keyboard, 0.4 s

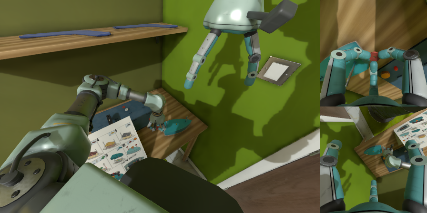R 131 128 252, 0 100 0, -91 0 42, 142, tips 0 -82 147, 71 41 147, -71 41 147. L -15 605 412, 0 100 0, -95 0 -30, 19, tips 0 20 132, 14 -8 132, -15 -8 132. Base. Camera 665, 0 70 72, 100 0 0

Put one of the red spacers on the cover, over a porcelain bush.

L> d23 r81 w8 q2 x15
